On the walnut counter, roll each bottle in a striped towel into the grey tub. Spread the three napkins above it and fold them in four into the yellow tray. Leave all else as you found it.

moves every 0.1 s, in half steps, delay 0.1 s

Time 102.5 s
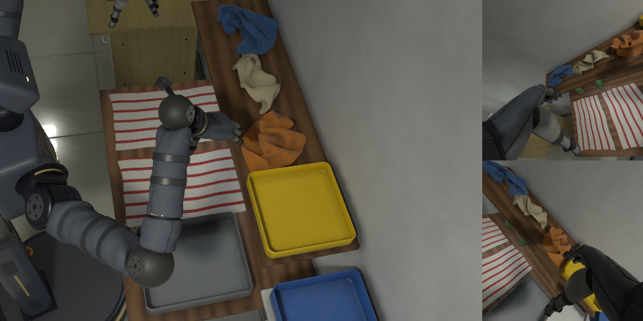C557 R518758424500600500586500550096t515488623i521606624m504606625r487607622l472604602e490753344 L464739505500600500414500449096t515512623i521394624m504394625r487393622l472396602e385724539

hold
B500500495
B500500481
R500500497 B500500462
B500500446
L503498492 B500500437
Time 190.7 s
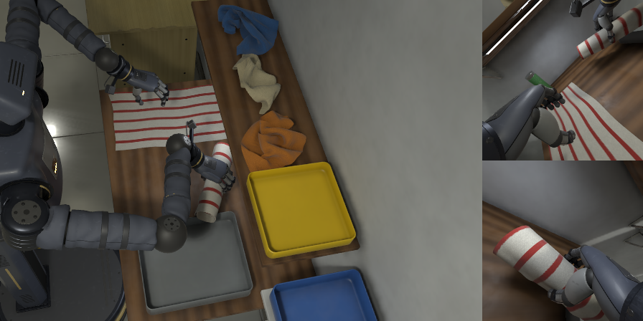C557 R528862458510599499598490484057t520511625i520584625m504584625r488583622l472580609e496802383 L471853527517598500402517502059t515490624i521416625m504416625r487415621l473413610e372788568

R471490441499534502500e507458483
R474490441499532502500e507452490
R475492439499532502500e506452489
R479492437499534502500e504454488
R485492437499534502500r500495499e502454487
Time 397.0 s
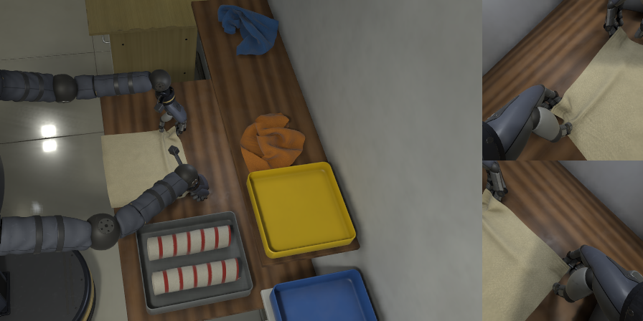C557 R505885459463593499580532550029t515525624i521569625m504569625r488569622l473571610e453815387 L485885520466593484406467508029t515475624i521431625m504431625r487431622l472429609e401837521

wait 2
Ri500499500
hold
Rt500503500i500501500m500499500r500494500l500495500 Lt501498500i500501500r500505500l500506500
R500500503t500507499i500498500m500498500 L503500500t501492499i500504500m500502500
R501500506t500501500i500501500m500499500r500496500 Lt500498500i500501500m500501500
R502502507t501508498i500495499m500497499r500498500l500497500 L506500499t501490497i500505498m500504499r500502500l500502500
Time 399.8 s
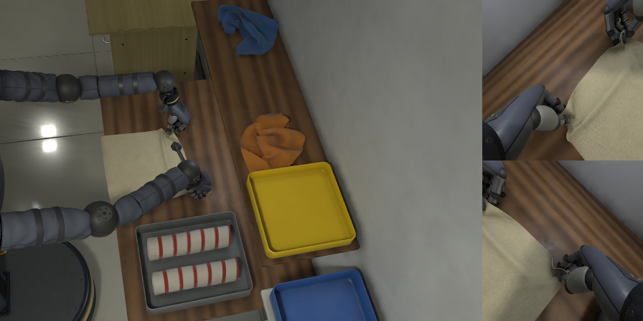C557 R507886463463593499580532551000t516549620i526554625m503551624r488550622l473552610e451814396 L489886520466593484406467508000t515460626i521448626m503451627r487453622l472451609e405835519

Ri495482492 Lt504462479i497523489m502512493
Lt505461479
Rm501492496 Lt505463480
Ri491485493l500499500
hold
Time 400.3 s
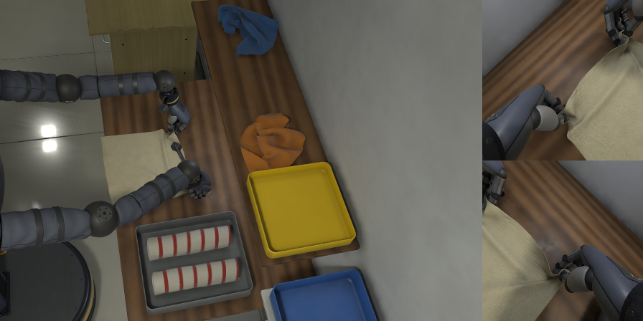C557 R507886463463593499580533551000t516552619i528552625m503551624r488548622l473551610e451814396 L489886520466593484406467508000t516455624i522448626m503455625r487453622l472451609e405835519

Rt505520488i494483492m502491496
Ri500480491
Rt507520489
Rt506519489i494485493m502486493
Ri497483492
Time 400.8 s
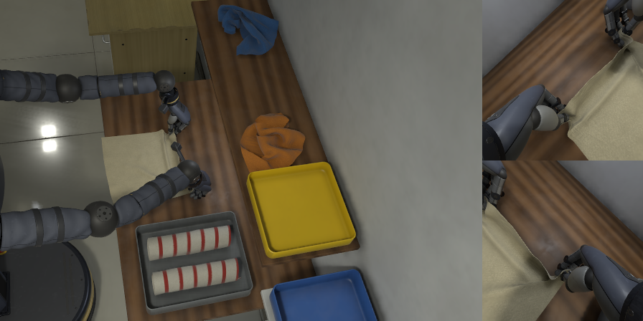C557 R507886463463593499580532551000t512554618i523552625m503556627r488548622l473550610e451814396 L489886520466593484406467508000t516455624i522448626m503455625r487453622l472451609e405835519

Ri496484492m502485492r500499500
Rt506515492i496487494m501486493
Rt509517490i499484492
Rt509518490i499483492m502485492
Rt509519489m503484492
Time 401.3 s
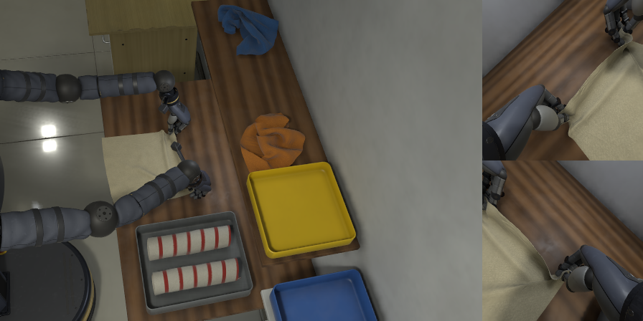C557 R507886464463593499580532551000t510554618i523549624m502557628r488547622l473550610e451814396 L489886520466593484406467508000t516455624i522448626m503455625r487453622l472451609e405835519

Ri495489495
Ri497487494
Ri496488494l500499500
hold
Ri498487493
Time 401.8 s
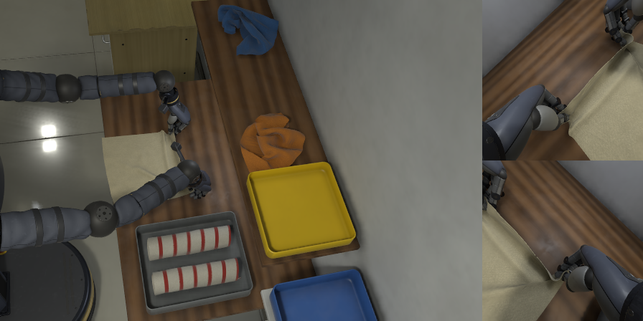C557 R507886463463593499580532551000t509555618i522548624m501557628r488547622l473550610e451814396 L489886520466593484406467508000t516455624i522448626m503455625r487453622l472451609e405835519

Rt511518490i499486493
hold
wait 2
R496496499501500498500 L497494500500498497500
R490488497 L491488498
R480474493502500497500e520488443 L482474494501500496500
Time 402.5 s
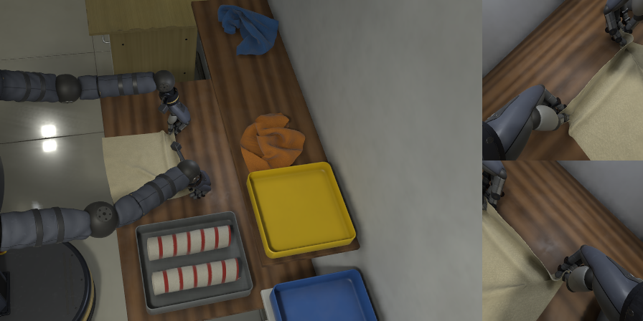C557 R507885463464593499580532550000t509555618i522548623m502558628r488547622l473549610e452814393 L488885520467593484405468507000t516455624i522448626m503455625r487453622l472451609e403836520

R470460490505502494500t509512494i498491496m503485493 L473460493500500493500
R457446488506502492500t508506498i498494498m503487494 L462446491499498492500
R448434486506502492500t508509496i497493497m502486493 L453436490498498489500
R439424485504502491500t508513493i497490495m501485492 L447426488500498487500
R435420484506502489500t509516492i498488494m502484492 L442422487500498487500
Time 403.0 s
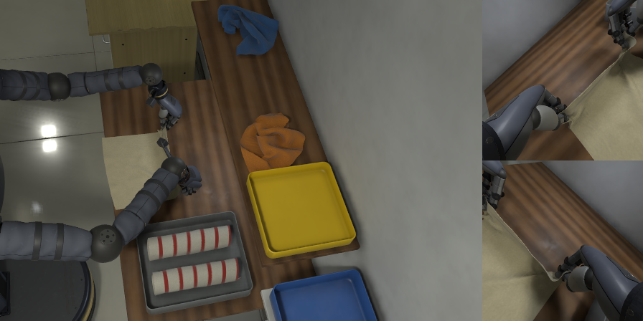C557 R497872460470595503583524550000t508555618i521549624m502558628r488547622l473549610e457808372 L480872518476596484403476506000t516455624i522448626m503455625r487453622l472451609e390841526

R433420483507500490500t511519489i499486492m503483491e509460437 L441420486498498489500
R433420483507500490500 L439422485498498489500
R433424483506500492500 L439424485497500490500
R433428483505500494500i499486493 L438428486498500493500
R433434483502498497500 L438432486496500495500
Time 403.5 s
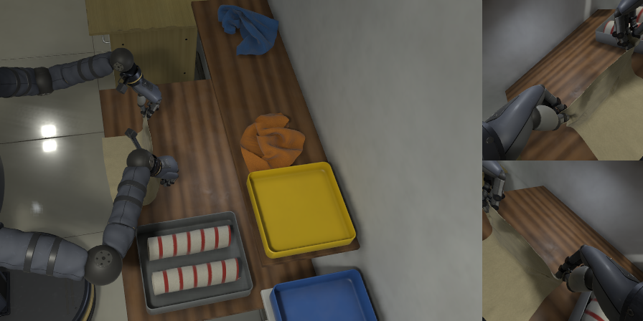C557 R480852456480598509586513550000t508555618i520548623m503558628r488547622l473549610e459799357 L464852514486598483401487505000t516455624i522448626m503455625r487453622l472451609e378842533

R433436483504498498500 L436436485496502495500
R433438483504498498500 L436438485498502496500e466480532
R432438485504498498500 L436438485498502496500e460462548
R432440485504496498500 L436438485497502498500e457452555
R435442484 L436442485495504496500e454448553
